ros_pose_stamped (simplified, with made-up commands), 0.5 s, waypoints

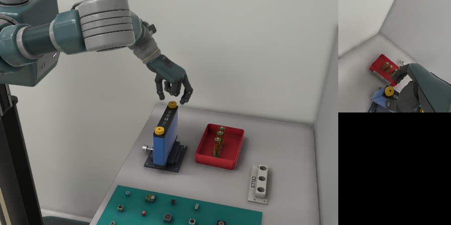R 449 89 970, 0 1 -100, 100 -4 0, 47, tips 14 17 124, 24 78 125, 6 79 125, -9 40 61, -21 40 55. Base. Camera 655 -917 1568, -18 83 -54, 98 21 0
pose: {position: {x: 0.4485, y: 0.0890, z: 0.9698}, orientation: {x: -0.723, y: -0.691, z: -0.003, w: 0.003}}
gripper: {position: 0.0468}
thumb: {thumb_x: 0.0141, thumb_y: 0.0167, thumb_z: 0.1242}
index: {index_x: 0.0240, index_y: 0.0782, index_z: 0.1250}
middle: {middle_x: 0.0062, middle_y: 0.0788, middle_z: 0.1251}
ring: {ring_x: -0.0095, ring_y: 0.0404, ring_z: 0.0606}
little: {little_x: -0.0215, little_y: 0.0400, little_z: 0.0545}
base: {forward: 0.0000, left: 0.0000, turn_left: 0.000}

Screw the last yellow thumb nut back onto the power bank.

pose: {position: {x: 0.4471, y: 0.0880, z: 1.0392}, orientation: {x: -0.723, y: -0.691, z: -0.002, w: 0.003}}
gripper: {position: 0.0602}
thumb: {thumb_x: 0.0148, thumb_y: 0.0092, thumb_z: 0.1248}
index: {index_x: 0.0239, index_y: 0.0845, index_z: 0.1256}
middle: {middle_x: 0.0062, middle_y: 0.0842, middle_z: 0.1258}
ring: {ring_x: -0.0095, ring_y: 0.0402, ring_z: 0.0636}
little: {little_x: -0.0214, little_y: 0.0389, little_z: 0.0595}
